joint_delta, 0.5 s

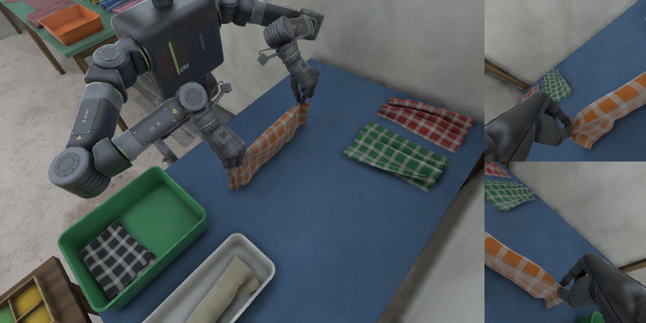R joints 76 53 -74 135 48 -92 77, 404 -167 142, -1 -1 -100, 100 0 -1, 0, tips 15 36 125, 17 50 125, 6 45 64, -10 43 57, -22 41 52. L joints 60 46 -56 135 43 -101 69, 405 158 141, -1 0 -100, -100 0 1, 0, tips 13 -37 125, 17 -50 125, 6 -44 65, -10 -42 57, -22 -41 52. Torso joints 272. Base. Camera 778 -454 740, -48 39 -79, 74 66 -12

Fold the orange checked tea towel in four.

R474483486421490549460500t501510497i501492497m500500500r500500500l501499501 L482488485419490550458500t503491497i502510497m500500500r500500500l501501501 B500500500
